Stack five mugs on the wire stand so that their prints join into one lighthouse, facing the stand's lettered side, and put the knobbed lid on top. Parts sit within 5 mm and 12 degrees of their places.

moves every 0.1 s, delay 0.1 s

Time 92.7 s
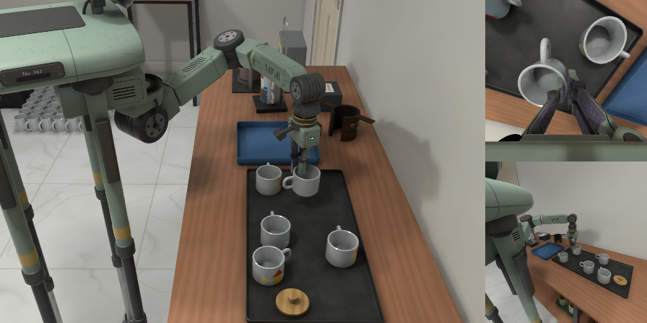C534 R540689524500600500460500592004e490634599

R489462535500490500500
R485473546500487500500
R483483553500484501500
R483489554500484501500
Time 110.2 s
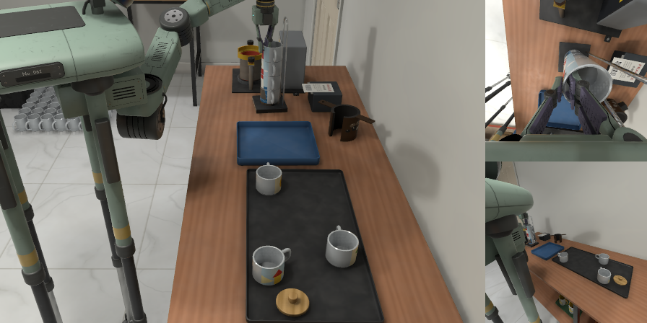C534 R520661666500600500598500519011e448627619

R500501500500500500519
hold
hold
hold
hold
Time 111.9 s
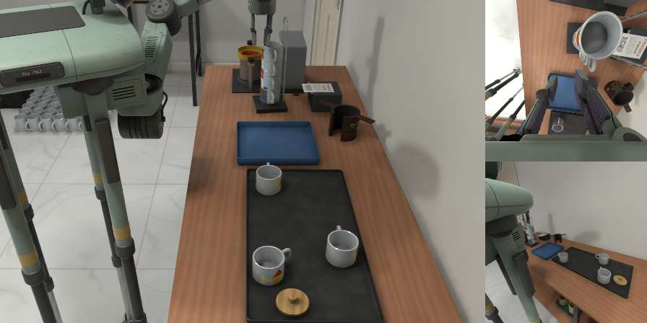C534 R515647646499600498599502515030e438617615

R497508441499505500500e482506504
R499510441499505500500e491512507
R501511443499504500500e496509505
R502511443499505500500
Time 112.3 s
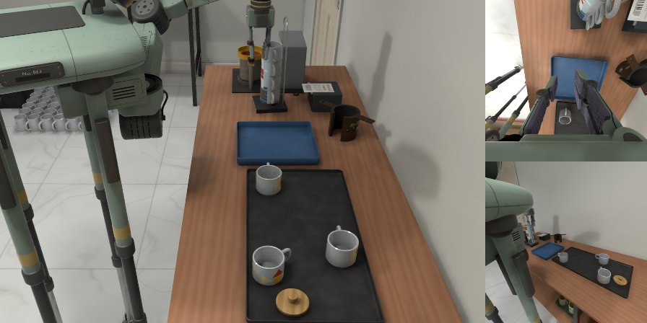C534 R514650618499600498600501507030e429619617

R503511443498505500500
R503512442498505500500
R503512442499505500500e515509505
R503512442499505500500e520511506
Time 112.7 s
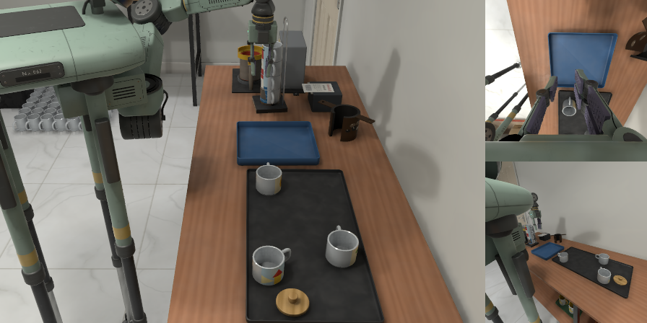C534 R515655595498600498600502500030e432619617

R504512444499505500500e521503501
R503512443499505500500e526504500
R503511442499505499500e532508500
R504512442499504499500e535506497
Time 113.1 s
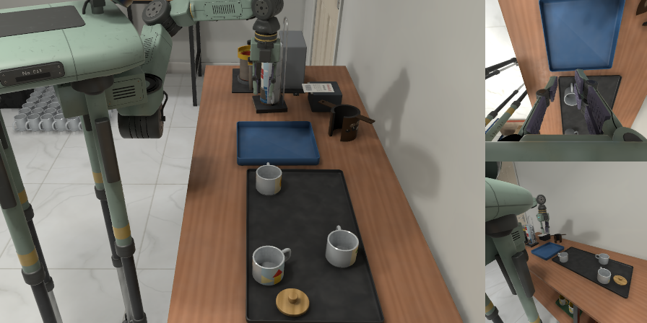C534 R516659574498600498600502493030e440620617

R504512444499504500500e541509495
R503512442499505500500e544506491
R503511443499505500500e542501486
R503511443499505500500e547505483
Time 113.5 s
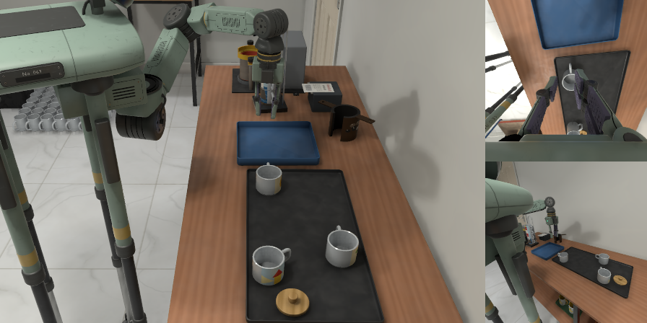C534 R517665547498600497599501486030e461622613

R503512443499505500500e547505479
R504512443499505499500e545501475
R503511444499505499500e547506471
R503511444499505499500e546507467
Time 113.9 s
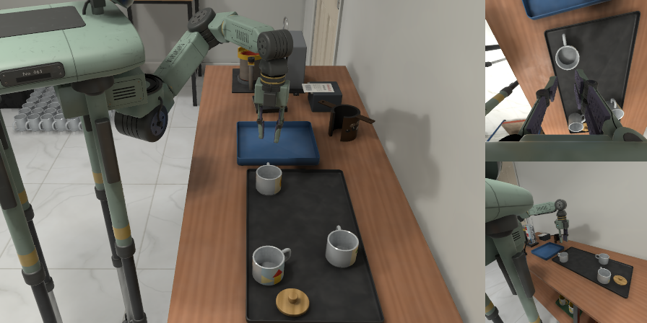C534 R518670523498600497598501479030e481624602

R503512444499505500500e541501462
R503511443499505500500e538499458
R503510444499504499500e540510457
R503512443499504499500e538512453
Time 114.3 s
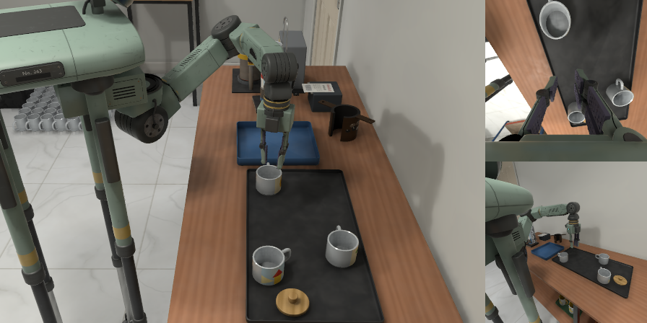C534 R519674499498600497596501472030e498626585

R504512443499505500500e531507451
R503512443499505499500e525502449
R503511443499505499500e521502448
R504513444499505499500e517503449
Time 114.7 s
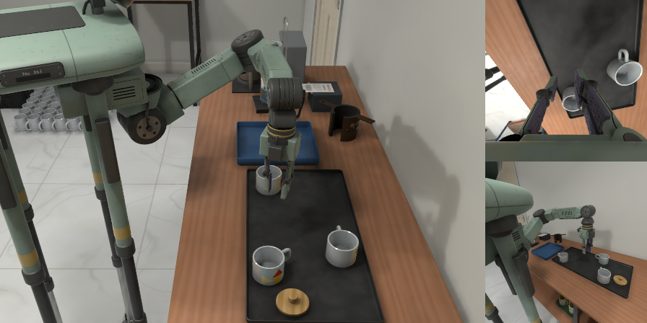C534 R520679478498600497594501466030e508627568

R504515445499505499500e514506449
R503517448499504499500e512509451
R503520453499503500500
R503522463
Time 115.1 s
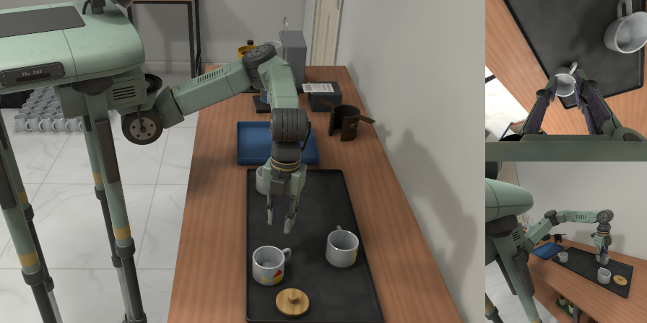C534 R521685455498600497592500460030e514630546

R503521478
R502515489499500499500
R502507497
hold
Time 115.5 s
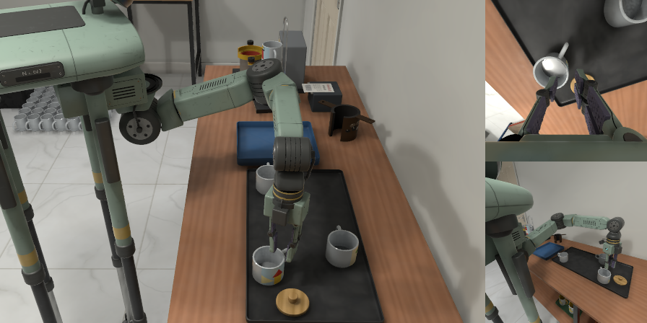C534 R522693443498600497591501458030e516634536

hold
hold
R500508500501500500500
R500517500
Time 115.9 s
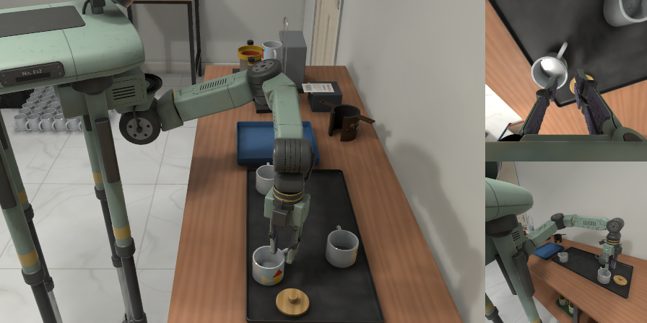C534 R522694443499600496591500458030e516634536

R500525500
R500526500500500499486
R500521500501500499500
R500513500
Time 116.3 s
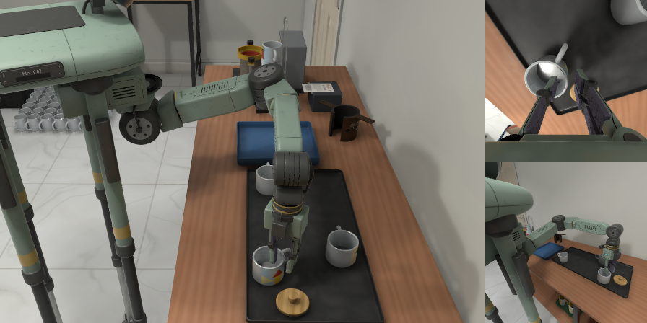C534 R522704444499600498591500458029e517638535

R500506500
hold
R500500500
R500500500500500500484
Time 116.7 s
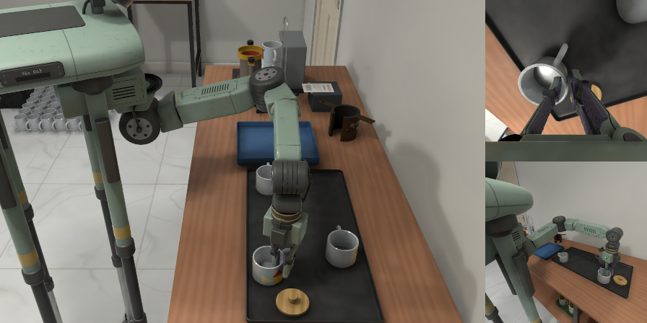C534 R522706443499600498591500458016e517639535

hold
hold
hold
hold
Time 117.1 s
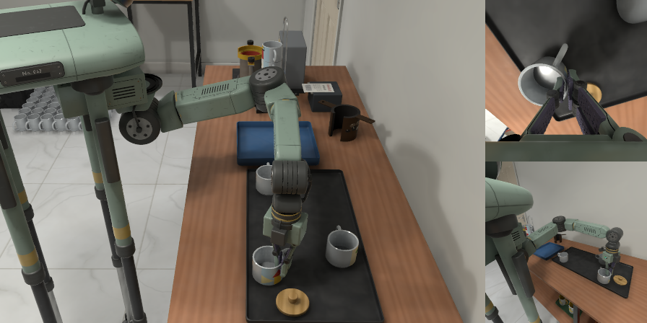C534 R522706443499600498591500458004e517639535

hold
hold
hold
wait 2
R500489500
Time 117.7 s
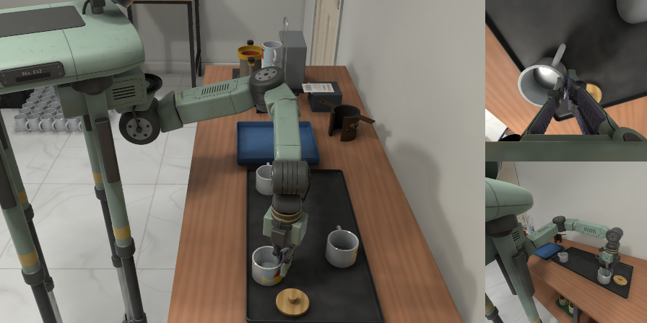C534 R522706443499600498591500458004e517639535

R500477500
R500465500
R500457502500501500500
R500452510500503500500e494482509
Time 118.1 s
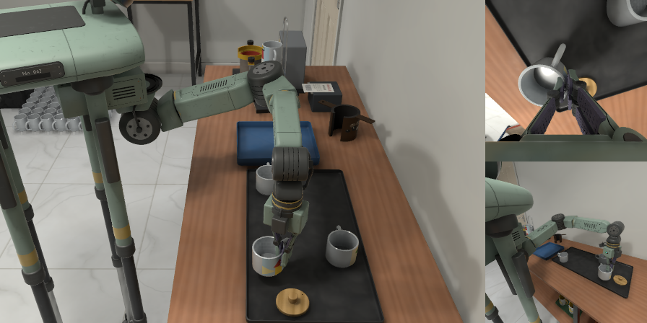C534 R522693444500600498591500458004e516633535

R499451521500505500500
R498459535501510500500
R498468546501514500500
R498477552501516501500
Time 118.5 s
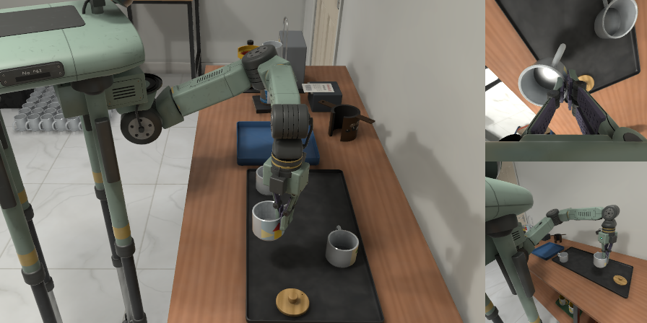C534 R521676457500600498584499446004e512626547

R497482556500517501500e491503550
R496486558501518501500
R496488558501518501500
R496488556501517501500
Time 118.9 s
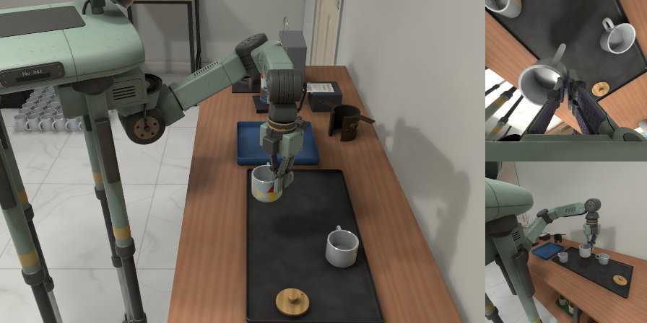C534 R520670478500600498570499429004e509627564

R496488556501517501500e484513545
R496488558501518501500e480513545
R496488559501517501500e471503546
R496488558501517500500e462492544
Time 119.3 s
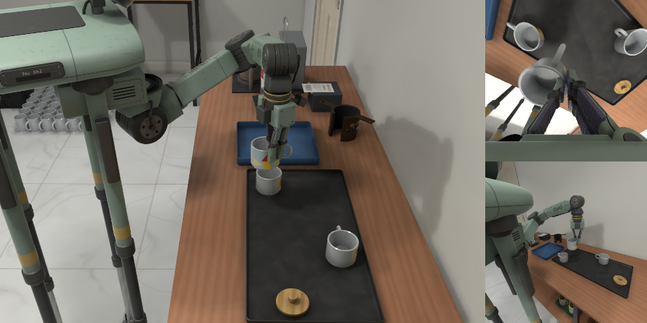C534 R519665501499600498550499414004e502632584

R495487557501517500500e460494541
R495488556501517501500e460497537
R495488558501517501500e457498535
R495488557501517501500e452493532
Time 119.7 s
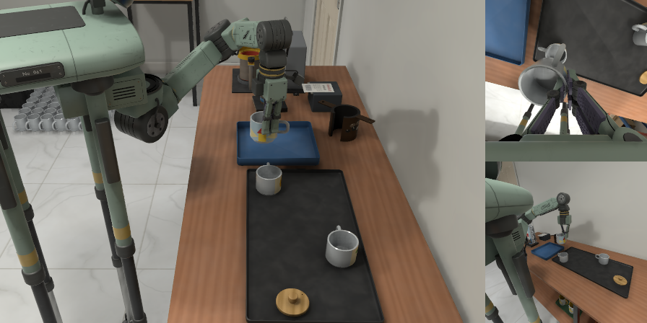C534 R517659528499600499525499403004e481630605

R495488558501517500500e449490527
R495487558501516500500e449491523
R495488557500516501500e455496518
R495488557500516501500e455495514
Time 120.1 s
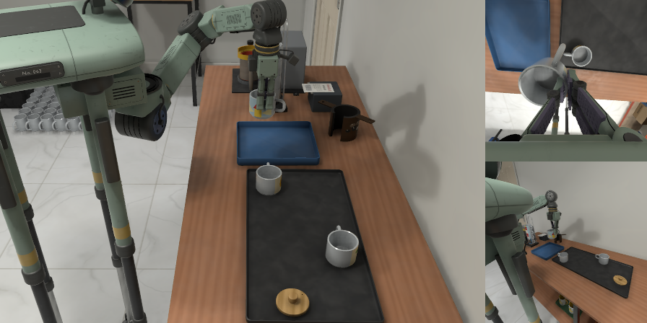C534 R514654553498600499501499400004e460628616

R495488556501516500500e455491509
R495487557501516500500e457490506
R496488556501516500500e465493504
R496488557501516500500e468494502
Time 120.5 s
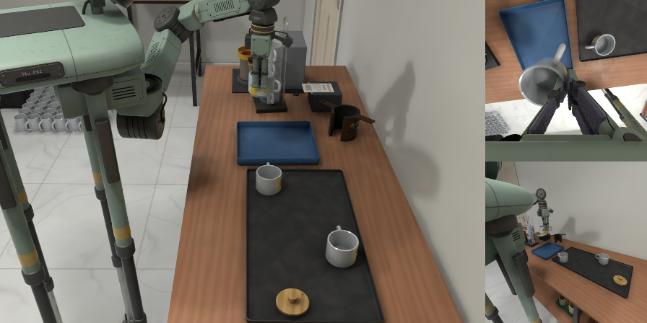C534 R512649577498600499478499402004e443625619

R496488556501516500500e476499502
R495488558501516500500e480500501
R496489556501516500500e482496499
R496488556501516500500e483489495
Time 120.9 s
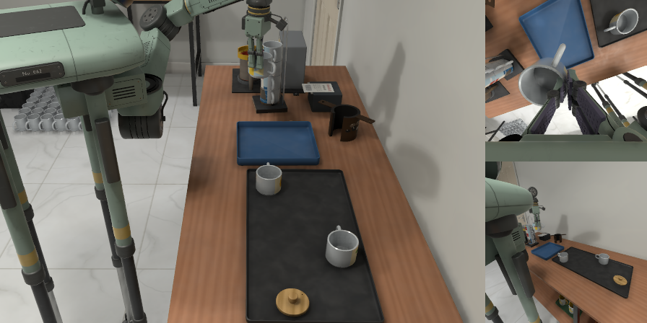C534 R511644601498600500456499410004e433624619

R497488556501516500500e488487494
R498489558501516500500e493488494
R500490557501516500500e500489494
R503491556501516500500e508490494
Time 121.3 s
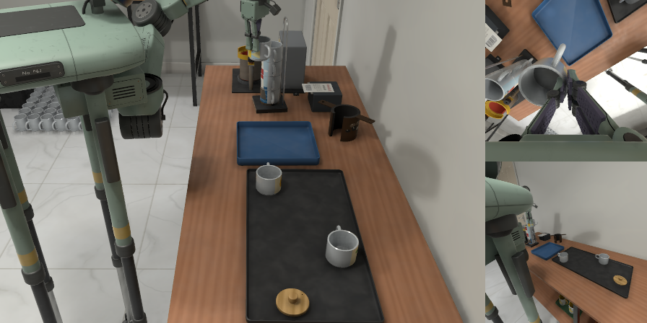C534 R509640625498600500437499422004e430619617

R507491556501516499500e516491494
R512493556501515499500e525493494
R516496554502513499500e535495494
R520499549502509500500e544498492
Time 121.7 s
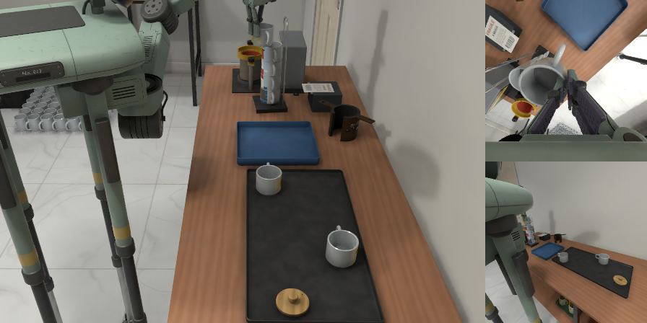C534 R513637648499600500422499437004e441617615

R523501544502506500500e551500489
R519503530e542502490
R514505519e529504492
R508504509
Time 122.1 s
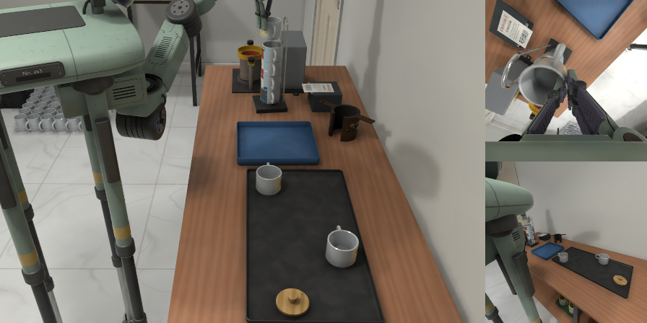C534 R520638662499600501419499441004e458618611

R504501503
hold
hold
hold
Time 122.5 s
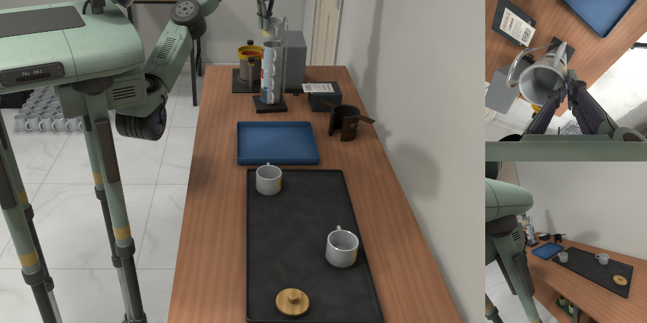C534 R521638663499600502419500441004e459618610

hold
R502500500
hold
hold
hold
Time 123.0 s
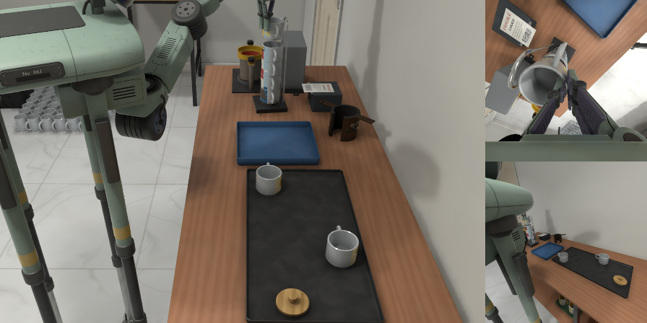C534 R521639663499600502419500441004e460618610

R499505500500503498500
R499511500500505497500
R498514500
R499513499
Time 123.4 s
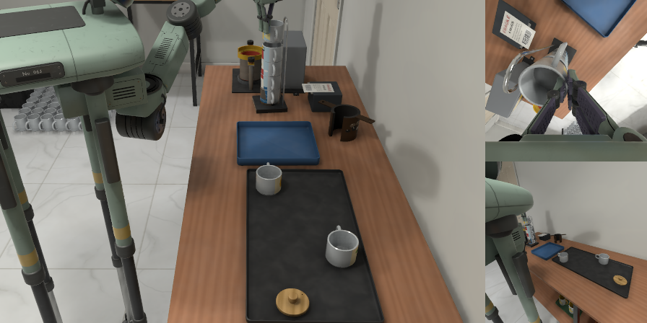C534 R521642663501600502417502445004e456619612

R500511499
R500508501
R500505501
R500503500
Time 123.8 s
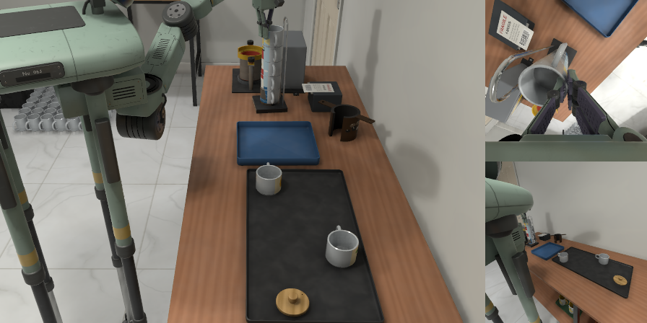C534 R521646663501600501417502445004e452621615

R500501500
hold
hold
R500501500500500500524
hold
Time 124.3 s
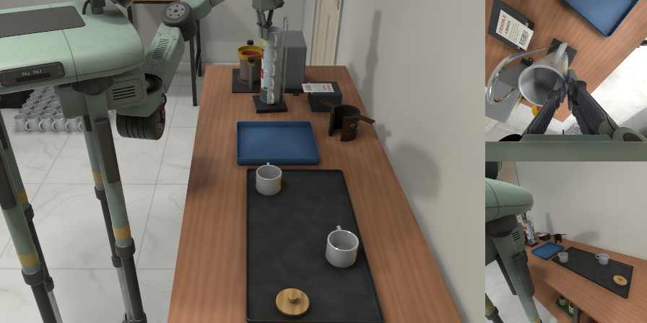C534 R521647663501600502417502445004e452621615

hold
hold
hold
hold
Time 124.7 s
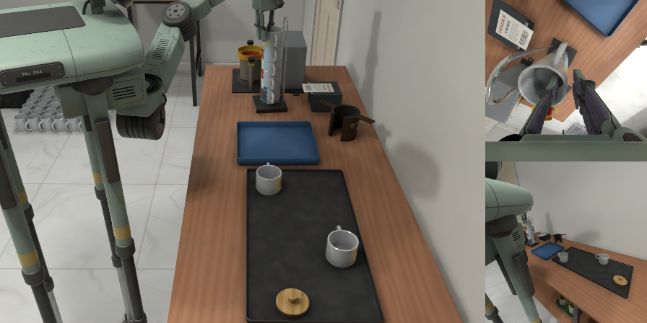C534 R521647663501600502417502445030e451621615

R500496500
R500490500499500499500
R500482499498500499500
R500476500497500499500
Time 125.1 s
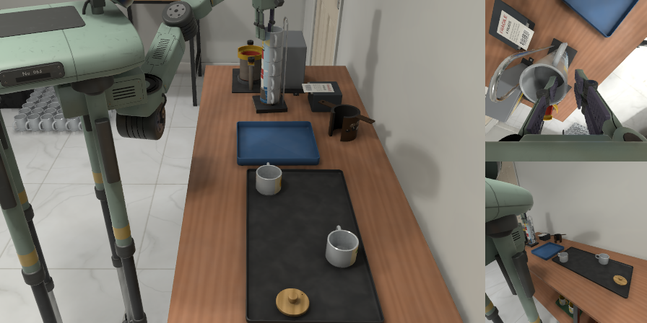C534 R521644663502600501417502445030e454620614

R498475490497500499500
R494478472498500499500
R489484457498500499500
R487492449498500498500
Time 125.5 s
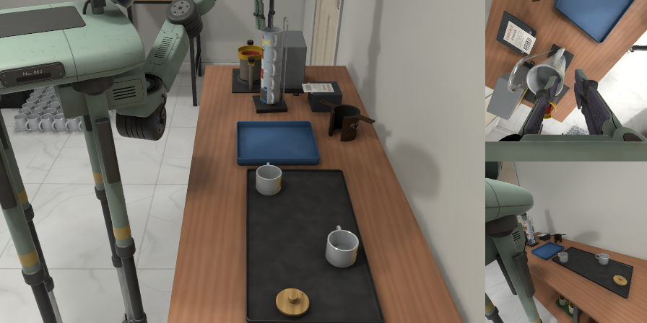C534 R520636658503600497417501445030e454617612

R489501445497500498512e454492503
R492505442497500499500e462495501
R495508442496500499500e475507506
R498510443496500499500e482511508
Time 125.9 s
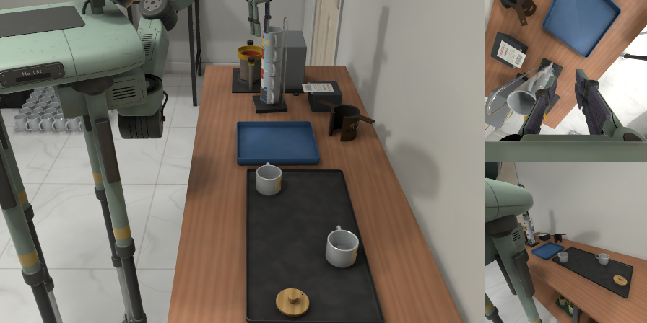C534 R515634636506600495417502445035e435613613

R500512443496500499500e487510506
R502513443496500499500e495514508
R503514443497500499500e499514508
R504514444497500498500
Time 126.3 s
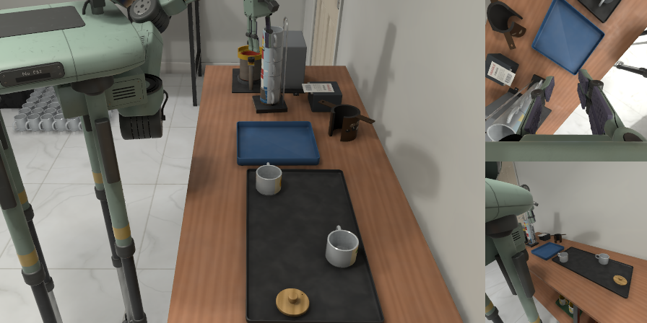C534 R515640609508599491417501445042e429619617

R504514444496501498500
R504514443496501499500
R504514444496500499500e512506503
R504514443e519510505
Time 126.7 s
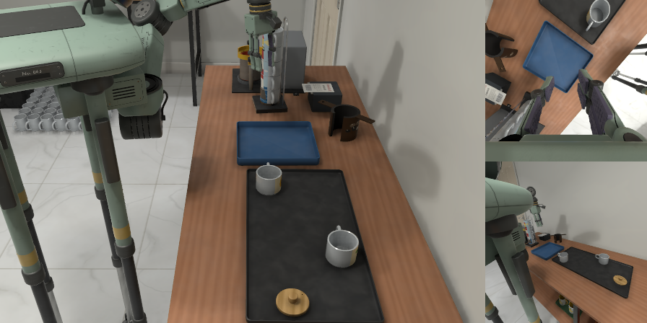C534 R517645586509599487416501445042e432620617

R504515444497500498500e520509504
R504515443496500498500e527512504
R504514444496500498500e528510502
R504514444e533508499
